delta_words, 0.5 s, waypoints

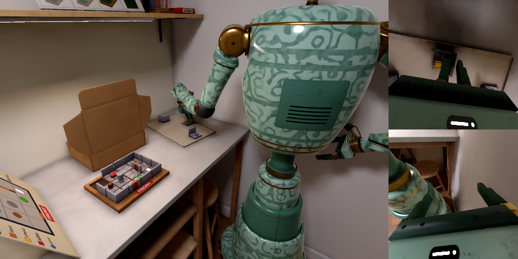R 589 533 857, -55 53 65, 62 -27 74, 110. L -29 546 1235, 28 93 25, 66 0 -75, 16. Base. Camera 1411, 0 45 89, 100 1 0

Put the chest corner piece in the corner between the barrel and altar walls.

R right 0 L down 8 tipaway 0 B500500500
